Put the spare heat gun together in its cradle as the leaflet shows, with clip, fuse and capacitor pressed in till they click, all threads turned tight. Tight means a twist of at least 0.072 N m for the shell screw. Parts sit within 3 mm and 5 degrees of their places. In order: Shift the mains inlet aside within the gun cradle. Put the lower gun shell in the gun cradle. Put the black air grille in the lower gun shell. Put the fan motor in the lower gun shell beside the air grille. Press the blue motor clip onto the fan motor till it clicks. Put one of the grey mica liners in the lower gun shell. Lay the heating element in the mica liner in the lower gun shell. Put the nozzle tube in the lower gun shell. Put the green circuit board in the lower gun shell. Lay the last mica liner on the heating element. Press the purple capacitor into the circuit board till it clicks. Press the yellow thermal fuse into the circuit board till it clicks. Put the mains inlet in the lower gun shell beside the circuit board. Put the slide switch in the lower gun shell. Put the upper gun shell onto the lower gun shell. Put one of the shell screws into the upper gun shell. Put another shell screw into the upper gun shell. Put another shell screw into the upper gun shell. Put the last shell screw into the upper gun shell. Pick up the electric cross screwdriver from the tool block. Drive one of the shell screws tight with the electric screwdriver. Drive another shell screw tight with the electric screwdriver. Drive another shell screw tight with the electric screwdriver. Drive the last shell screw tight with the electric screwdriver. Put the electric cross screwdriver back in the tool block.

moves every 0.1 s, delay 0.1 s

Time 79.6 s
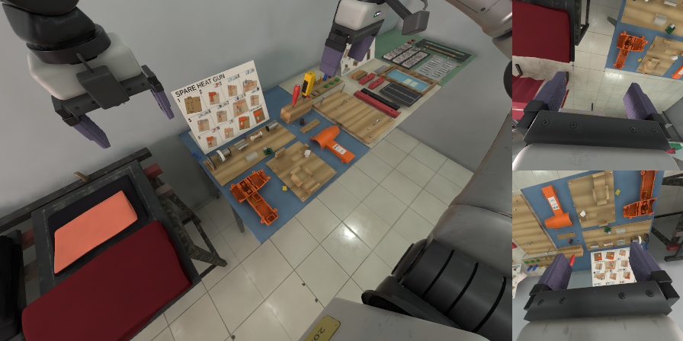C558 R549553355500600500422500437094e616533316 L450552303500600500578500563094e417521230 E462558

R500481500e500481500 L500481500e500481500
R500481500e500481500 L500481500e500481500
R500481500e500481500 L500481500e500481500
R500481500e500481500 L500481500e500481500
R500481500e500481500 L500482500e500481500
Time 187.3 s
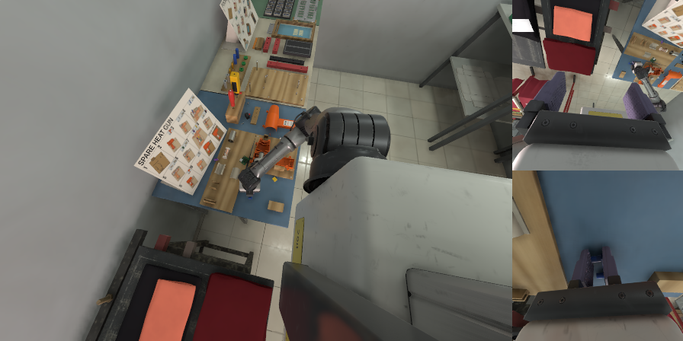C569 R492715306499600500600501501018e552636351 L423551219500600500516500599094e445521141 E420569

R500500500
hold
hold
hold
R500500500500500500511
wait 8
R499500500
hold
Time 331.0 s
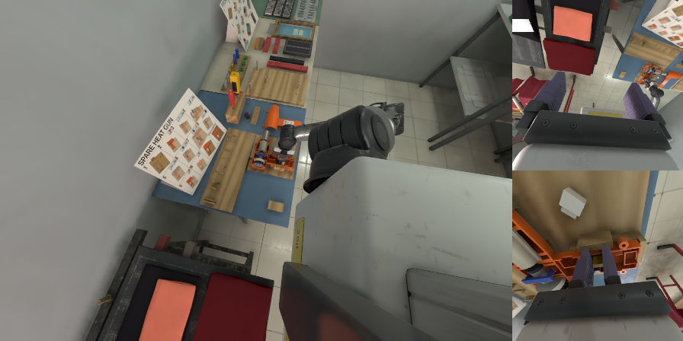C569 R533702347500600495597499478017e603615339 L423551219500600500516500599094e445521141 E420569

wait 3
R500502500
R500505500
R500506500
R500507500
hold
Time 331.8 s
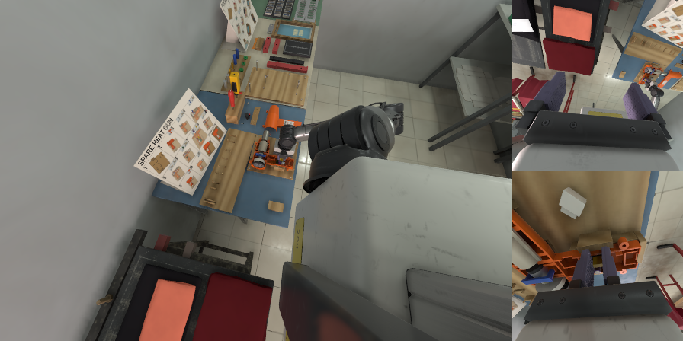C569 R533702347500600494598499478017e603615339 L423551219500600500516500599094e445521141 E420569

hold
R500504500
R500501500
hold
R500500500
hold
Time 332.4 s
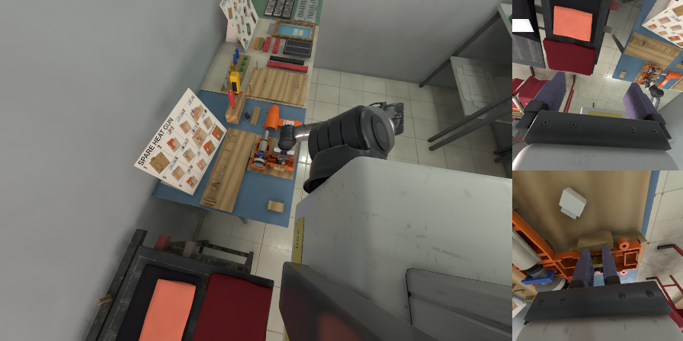C569 R533702347500600494597499478017e603615339 L423551219500600500516500599094e445521141 E420569

hold
R500499500
R500498500
hold
hold
hold
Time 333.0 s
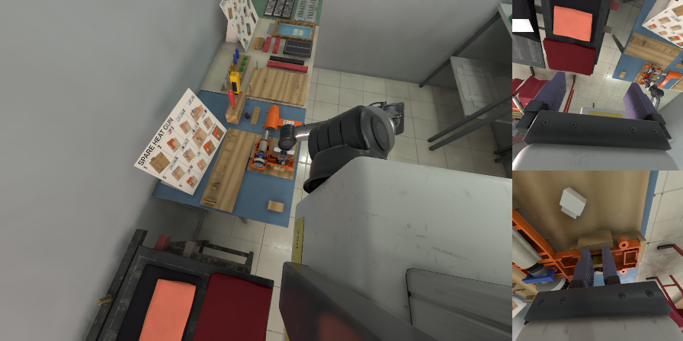C569 R533702347500600495597499478017e603615339 L423551219500600500516500599094e445521141 E420569

R500501500
R500502500500500500510
R500502500500500500509
hold
hold
hold
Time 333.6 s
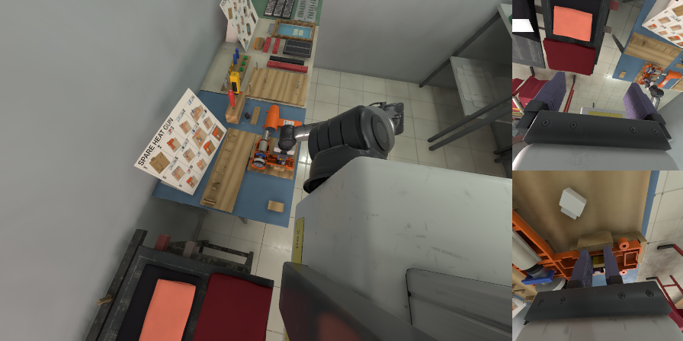C569 R533702347500600495597499478025e603615339 L423551219500600500516500599094e445521141 E420569

hold
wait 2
R500491500e504497498
R500481501500501500524
R500477505501506500500
R500479510501513500500
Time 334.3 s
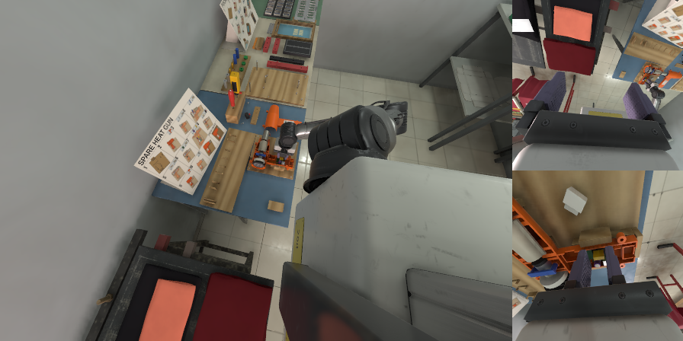C569 R533697348500600495597499476026e604613339 L423551219500600500516500599094e445521141 E420569

R499491516501521499500
R499505521502526499500
R498511523502528499500
R499511522502528499500e492522486
R499509520502524500500e492520487
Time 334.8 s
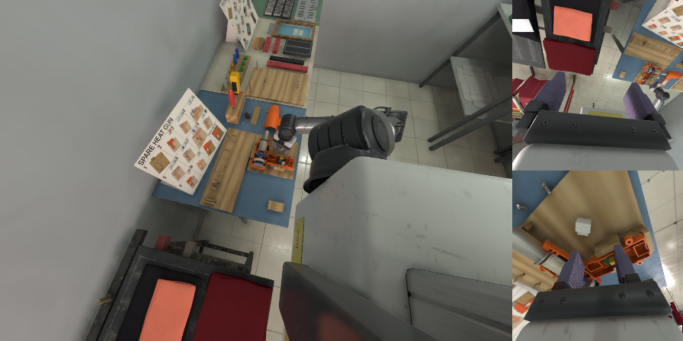C569 R532696358500600498578499437050e604617335 L423551219500600500516500599094e445521141 E420569

R499507515501519500500
R499505511501514500500
R499503508501509500500
R500502504501506500500
R500501503
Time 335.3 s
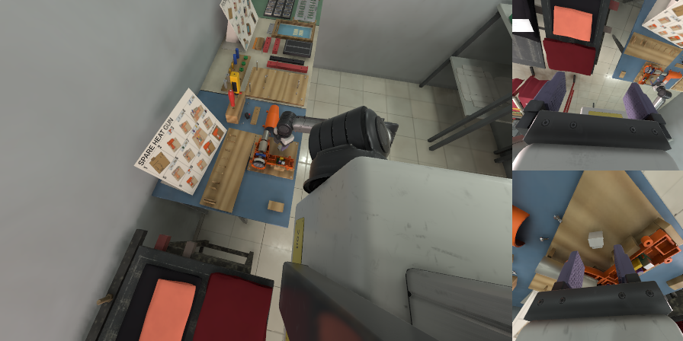C569 R532699365499600500556500417050e601625331 L423551219500600500516500599094e445521141 E420569

R500501501500501500500
hold
hold
R500508499500500500486
R500516499500500499500
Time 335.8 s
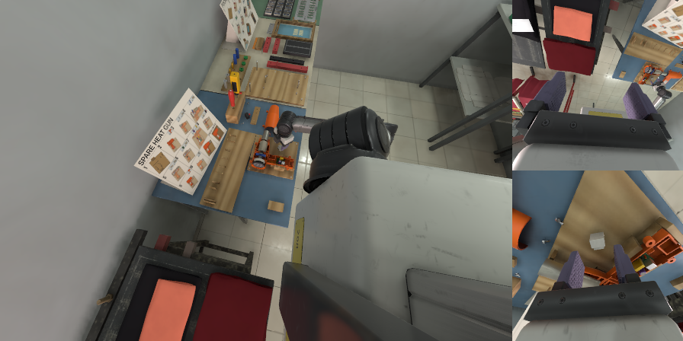C569 R532700365499600500555500416050e600625330 L423551219500600500516500599094e445521141 E420569

R500517499
R500513500
R500510501
R500509500
R500507500
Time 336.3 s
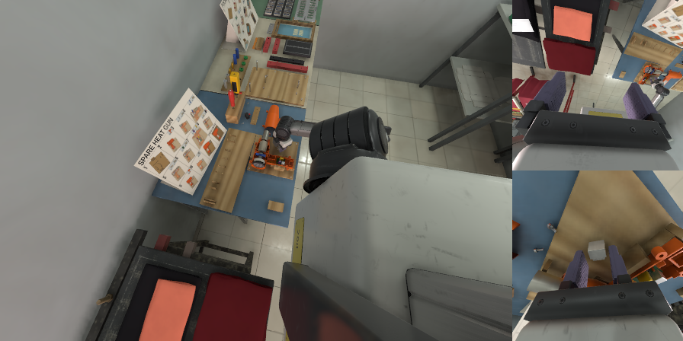C569 R532708365500600500555500416036e598628330 L423551219500600500516500599094e445521141 E420569

R500505500
hold
hold
R500500500500500500464
hold
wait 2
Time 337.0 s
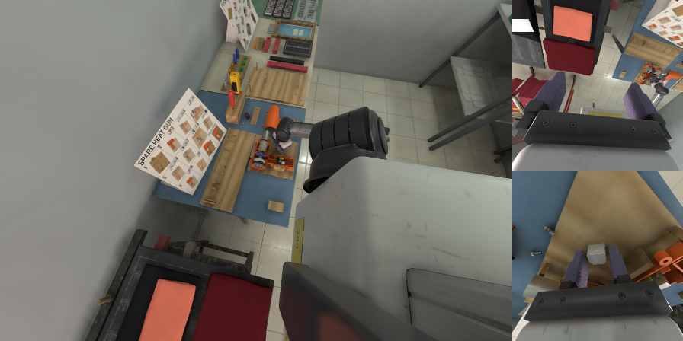C569 R532709365500600500555500416036e597629329 L423551219500600500516500599094e445521141 E420569

hold
hold
hold
hold
Re501496505
Re502486517
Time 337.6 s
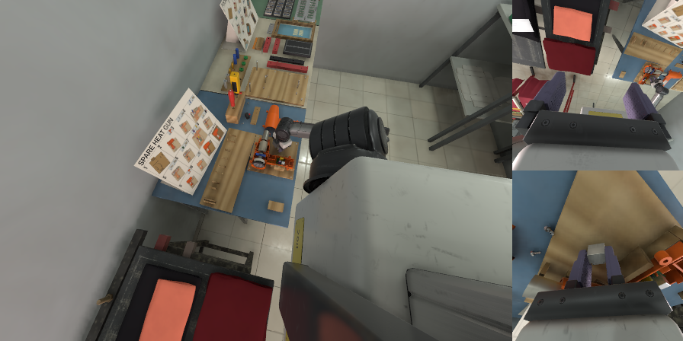C569 R532709365500600500555500416025e597629329 L423551219500600500516500599094e445521141 E420569

Re501478528
Re499474532
Re496474531
Re493474531
Re491475530
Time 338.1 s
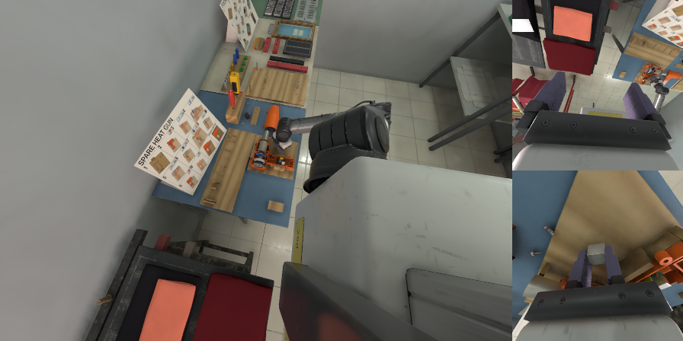C569 R532710365500600500555500416025e596619343 L423551219500600500516500599094e445521141 E420569

Re488476529
R500492500e492476523
R500481500e500478514
R501476498500508500500e509485502
R503478495500519500500
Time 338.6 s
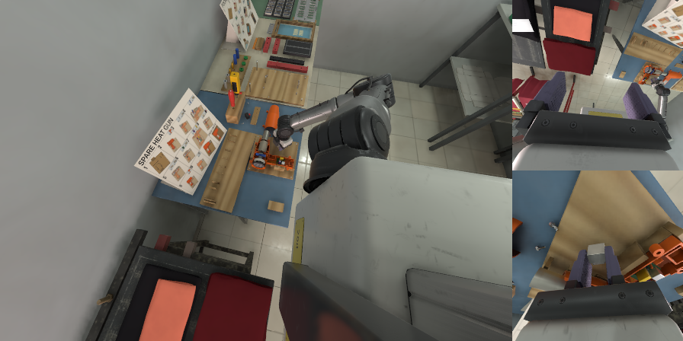C569 R532704365500600500553500415025e593605356 L423551219500600500516500599094e445521141 E420569

R504485493500527500500
R504492493500532500500
R504495493500533500500
R504496492500532500500
R504496492500533500500
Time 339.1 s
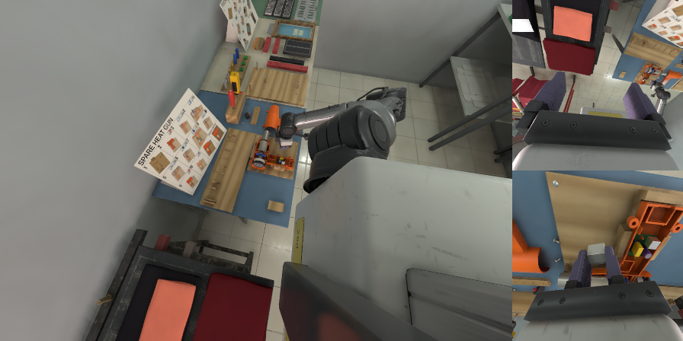C569 R534698361500600500502500400025e601608347 L423551219500600500516500599094e445521141 E420569

R504496492500533500500
R504496493501533500500
R504496493501533500500
R504497492500532500500
R504496492500532500500
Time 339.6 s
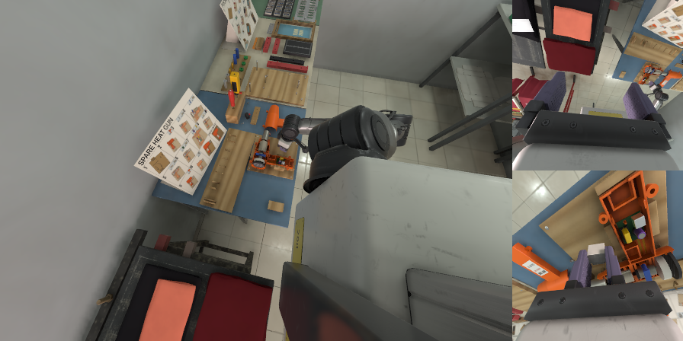C569 R536695357500600501442501418025e607617331 L423551219500600500516500599094e445521141 E420569

R504496493500532500500
R504496493500533500500
R504497492500533500500
R504497492500533500500
R504498493500532500500
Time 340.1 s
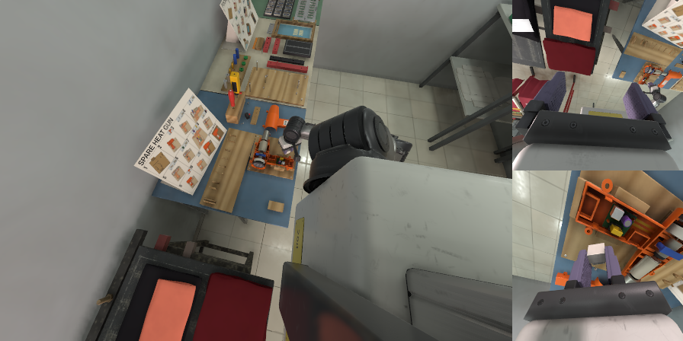C569 R539693353500600500406500467025e607626315 L423551219500600500516500599094e445521141 E420569

R504499493500532500500
R504499493500533500500
R504500492500533500500
R503500492500532500500
R504501492501532500500
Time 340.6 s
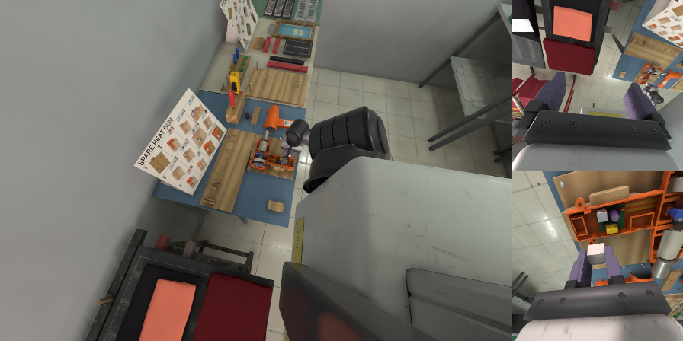C569 R541693349500600500404500529025e603635298 L423551219500600500516500599094e445521141 E420569

R504501493501532500500e487512472
R504501493500533500500e488509477
R504500493500533500500e486509477
R504500492500532500500
R504501492500532500500
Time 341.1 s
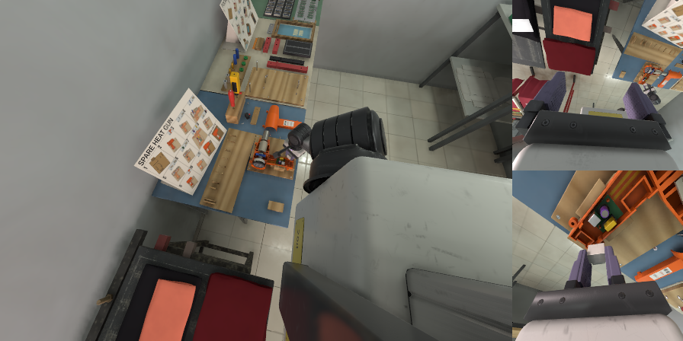C569 R543693345500600500439500579025e596642283 L423551219500600500516500599094e445521141 E420569

R504501493500532500500
R504502493500532500500
R504502492500532500500e481507479
R503502493500530500500e494501488
R503501494500526499500e505496496
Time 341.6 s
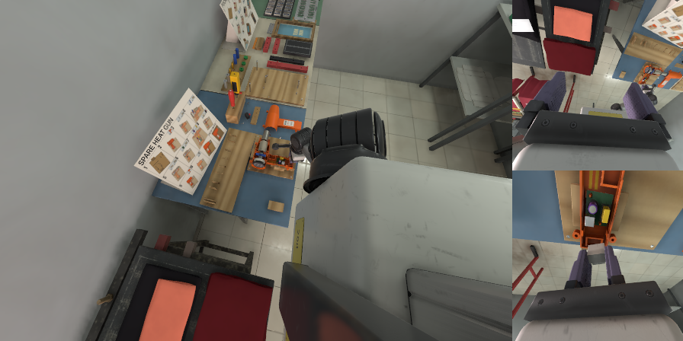C569 R545694341499600500496500600025e585647269 L423551219500600500516500599094e445521141 E420569

R503504496500518499500e508495499
R502509498500511500500e506497500
R500510499500505501500e505498502
R500507500500502500500e506497503
R501503500e505497503
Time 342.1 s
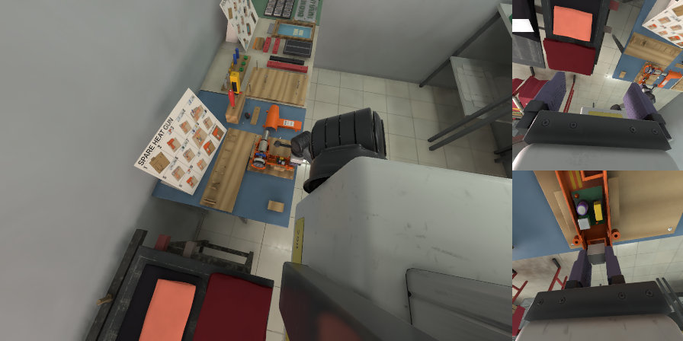C569 R546697339500600500521500598025e587645269 L423551219500600500516500599094e445521141 E420569

R500501500e503498501
hold
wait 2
R500501500
R499503500
R499505500
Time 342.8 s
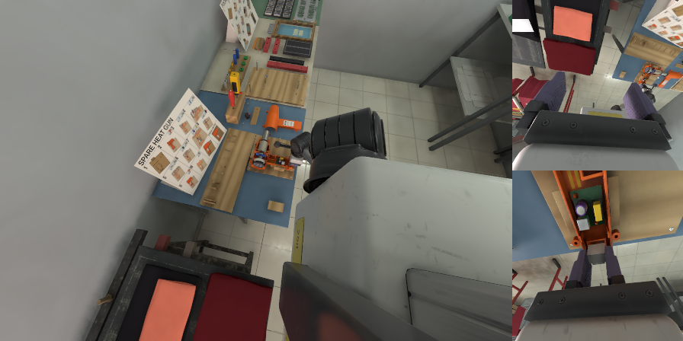C569 R546698339500600500521500598025e589645270 L423551219500600500516500599094e445521141 E420569

R500505500
R500505500
R500505500
R500505500
R500504500
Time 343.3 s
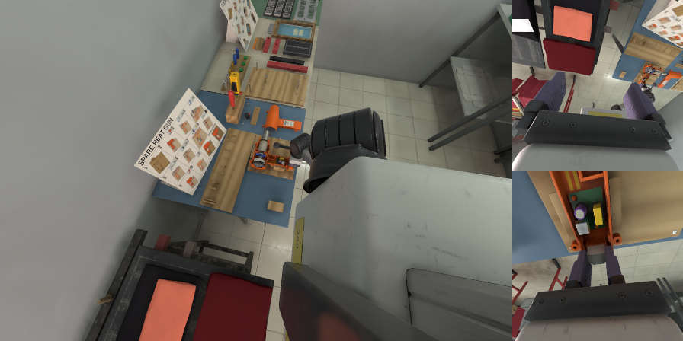C569 R546701339500600500521500598025e588645270 L423551219500600500516500599094e445521141 E420569

R500504500
R500503500
R500502500
hold
hold
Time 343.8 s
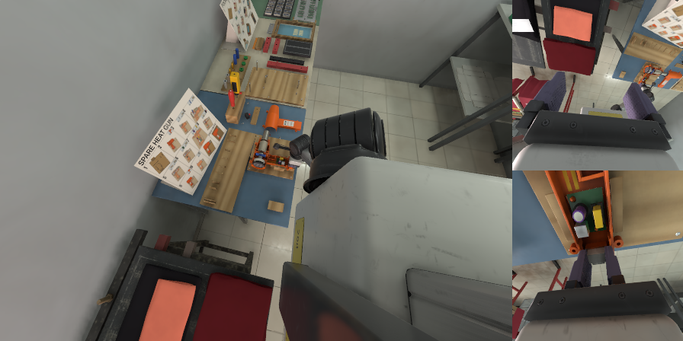C569 R546703339500600500521500598025e587646269 L423551219500600500516500599094e445521141 E420569

R500500500500500500510
R500500500500500500509
hold
hold
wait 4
R500489500
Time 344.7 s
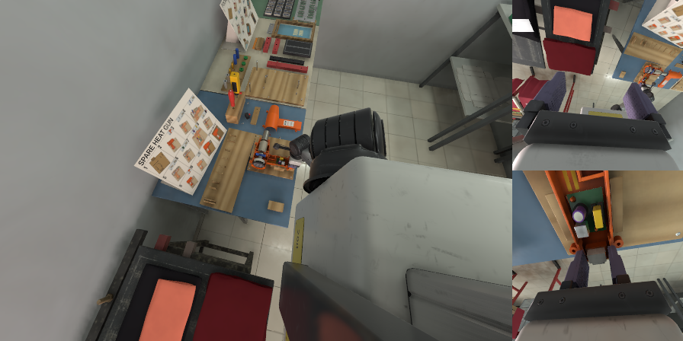C569 R546703339500600500521500598034e587646269 L423551219500600500516500599094e445521141 E420569

R499478502500498500510
R492474512500491501500
R484476523501482501500
R475485534502474500500e508503551
R470495540503469500500e504502561
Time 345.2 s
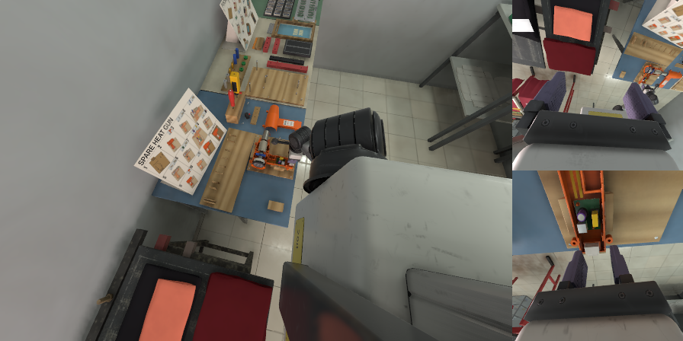C569 R543692344499600501507499600043e590646277 L423551219500600500516500599094e445521141 E420569

R469499544503466500500e499499563
R469499543503466501500e495496561
R468499543504466500500e492493559
R468499543504466500500e489491558
R469500543504466499500
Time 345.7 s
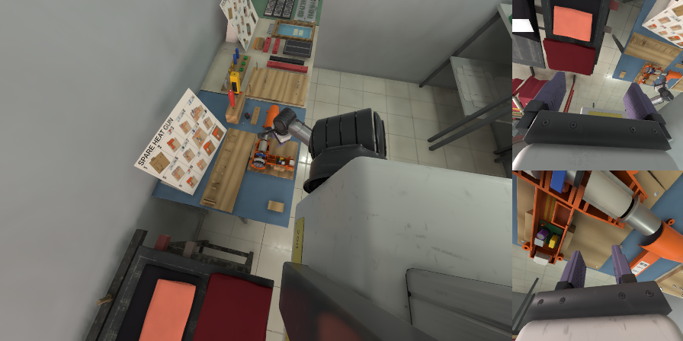C569 R525691367497600506447493585044e588644310 L423551219500600500516500599094e445521141 E420569

R469501543504466499500
R469503543504467499500
R468505543505467498500
R468506542505466498500
R468507542505466498500
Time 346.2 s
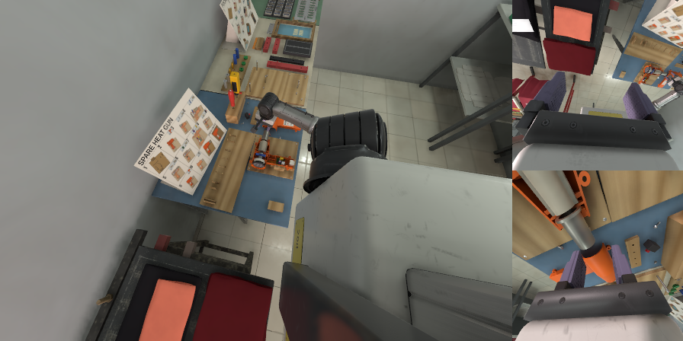C569 R508693390495599511407491536044e577637339 L423551219500600500516500599094e445521141 E420569

R469507542505466497500
R469507542505467497500
R471506539505470497500
R475505534505473497500
R482506525504480498500
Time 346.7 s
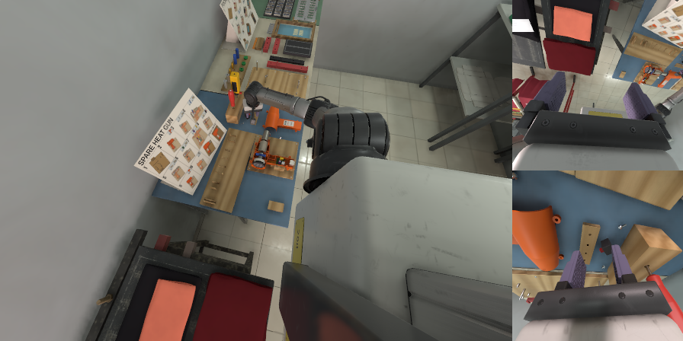C569 R491696413492598516404496474044e557629357 L423551219500600500516500599094e445521141 E420569

R488507515502487499500
R494507506501493499500
R497506501
hold
hold
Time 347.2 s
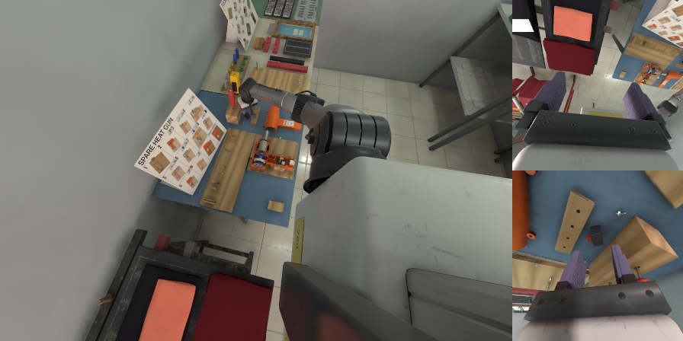C569 R485699421491598518412500453044e546628360 L423551219500600500516500599094e445521141 E420569

hold
hold
R500509500499500500486
R501517499499500499500
R500517499499500499500
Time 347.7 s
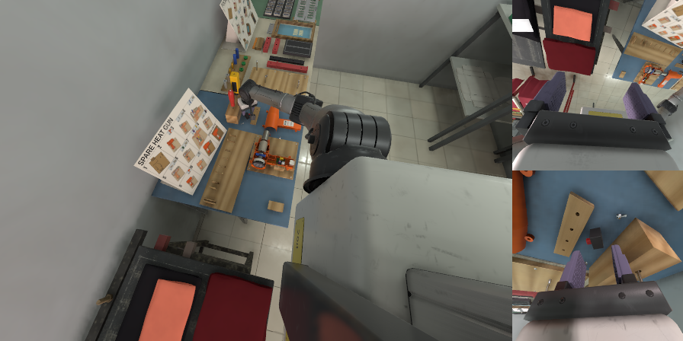C569 R485702421491598517412500453044e545628360 L423551219500600500516500599094e445521141 E420569

R500513499
R500511501
R500510500
R500508499
R500505500
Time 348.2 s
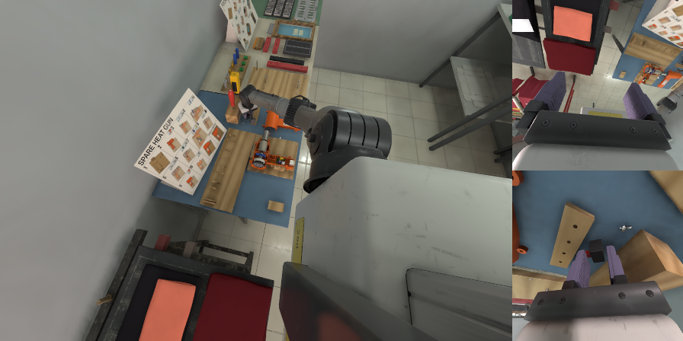C569 R485709421492598516412500453030e540630358 L423551219500600500516500599094e445521141 E420569

hold
hold
R500500500500500500470
hold
hold
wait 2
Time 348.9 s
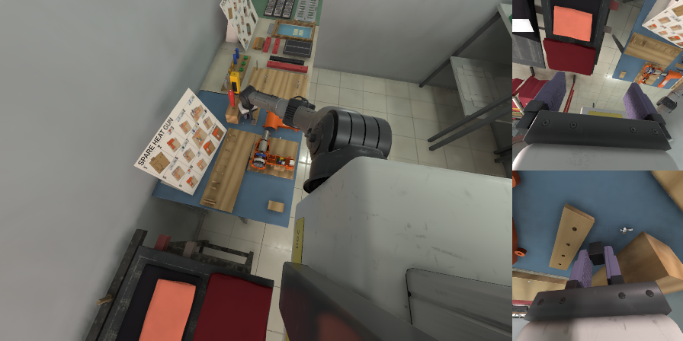C569 R485710421492598517412500453020e539631358 L423551219500600500516500599094e445521141 E420569

hold
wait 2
R501488500
R502476498
R510470490501499500500
R518470477501499501500
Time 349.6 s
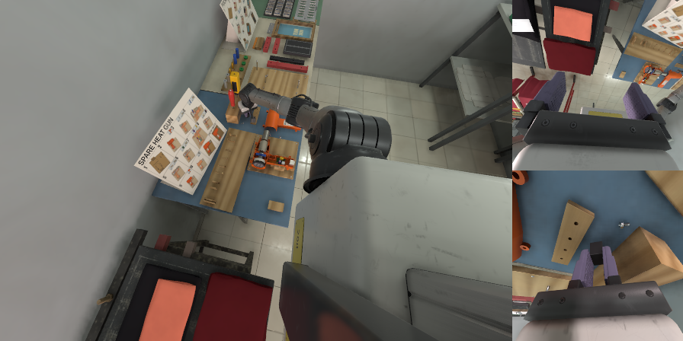C569 R486705420492598517412501453019e543629359 L423551219500600500516500599094e445521141 E420569

R526473468502499501500
R529477464502499502500
R530481463502498502500
R530483461502498502500
R532487460502499502500
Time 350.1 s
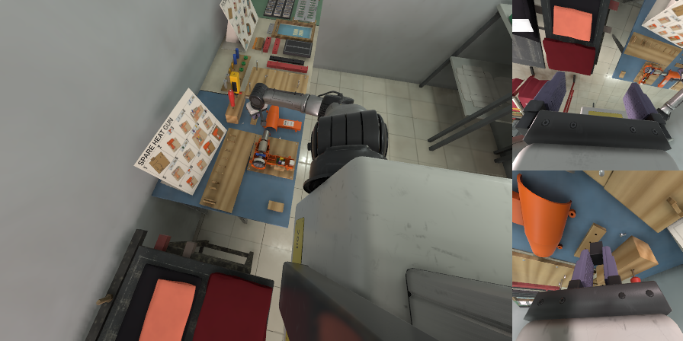C569 R499691404489597521413500451019e573624356 L423551219500600500516500599094e445521141 E420569

R533493460502499502500
R533499460503499502500
R532504459503499502500
R532509459503498502500
R532513460503498502500e531496463
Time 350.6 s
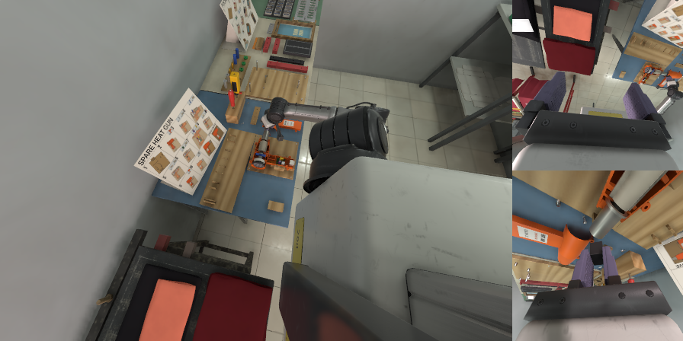C569 R516687382485596525414500449019e596621340 L423551219500600500516500599094e445521141 E420569

R530517462502499501500
R527520467502499501500
R517526478
R507531491
R500526499
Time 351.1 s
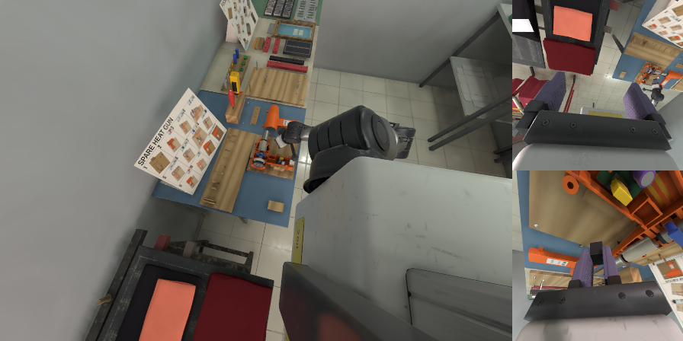C569 R531697364482594529416500446019e609621322 L423551219500600500516500599094e445521142 E420569

R500517499
R501510499500500500500
R500506500
hold
hold
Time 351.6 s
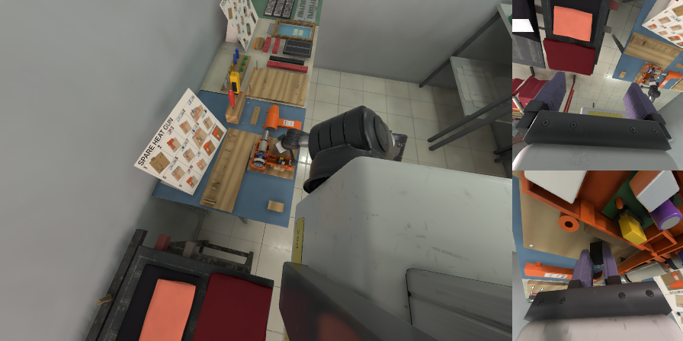C569 R531706364481594529416500446019e606626319 L423551219500600500516500599094e445521141 E420569

hold
R501501501
R500502501498500499500
R500502500
R500503500
R501504500499500500500
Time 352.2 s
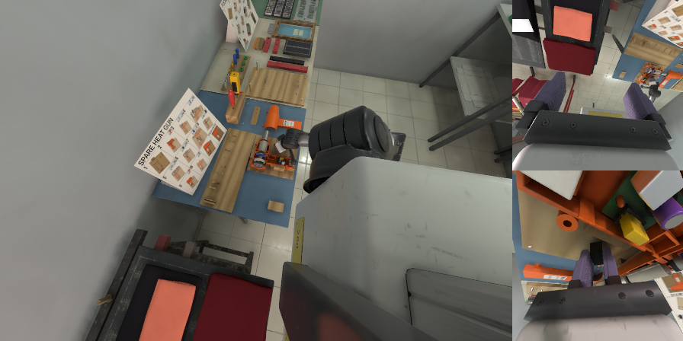C569 R531707364482595527416500446019e605626321 L423551219500600500516500599094e445521141 E420569

R500503500
R500500500
hold
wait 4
R500501500
R500502500
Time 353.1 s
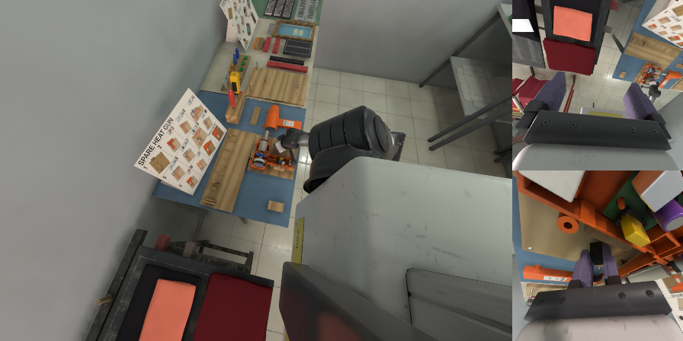C569 R531708364482595526416499446019e605626321 L423551219500600500516500599094e445521141 E420569

R500503500
R500504500
R500500500
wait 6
R500499500499500499500
R500498500498500499500
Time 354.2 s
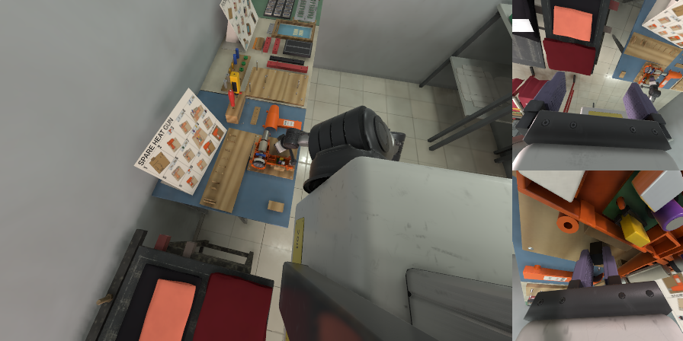C569 R532708364482595526416499446019e605626321 L423551219500600500516500599094e445521141 E420569

R499498500498500499500
hold
hold
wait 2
R500501501
R500503500
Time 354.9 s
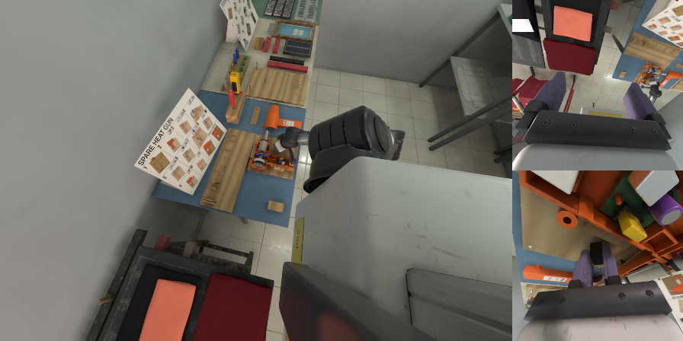C569 R531707364484596524416499446019e605625323 L423551219500600500516500599094e445521141 E420569

R500504500
R500504500
hold
R500500500
hold
hold
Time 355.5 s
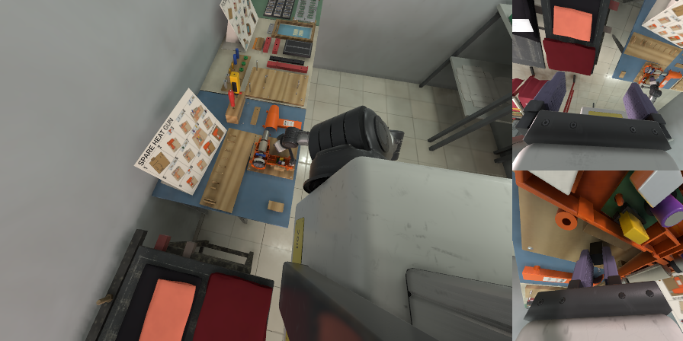C569 R531708364484596524416499446019e605626323 L423551219500600500516500599094e445521141 E420569

hold
hold
hold
R501501500
R501503500
R501504500
R500500500
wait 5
R500500500500500500510
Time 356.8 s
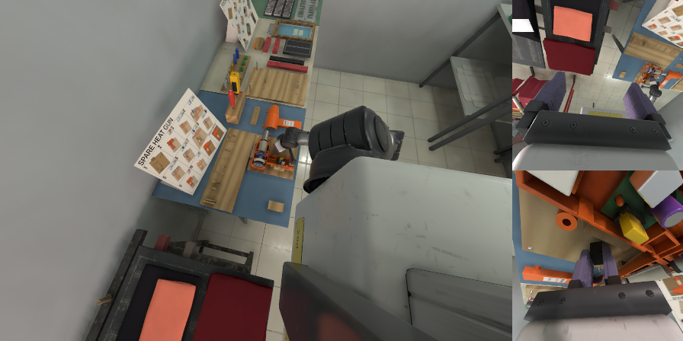C569 R531708364484596524416499446019e605626323 L423551219500600500516500599094e445521141 E420569

hold
hold
hold
hold
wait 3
R500489500
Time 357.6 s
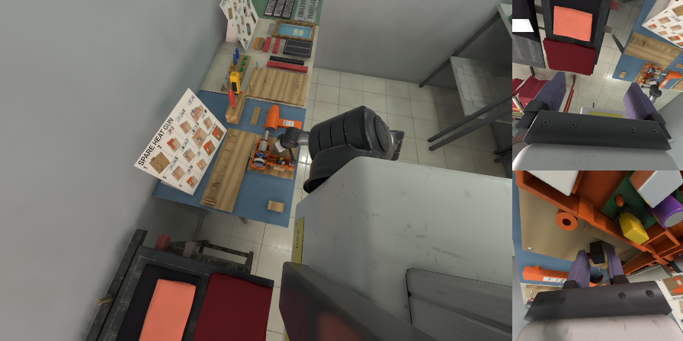C569 R531708364484596524416499446029e605626323 L423551219500600500516500599094e445521141 E420569

R500478500499501500525
R501477501497509501500
R500483501494519502500
R499492500492526503500
R499498501492529503500
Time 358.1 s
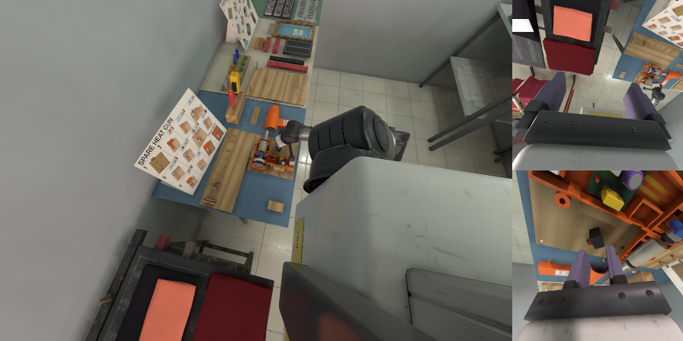C569 R531698364486597521407495464033e607624321 L423551219500600500516500599094e445521141 E420569

R500501501492530502500
R499502501492530502500
R499501501492530501500
R499501501493530501500e485517490
R499501501494530500500
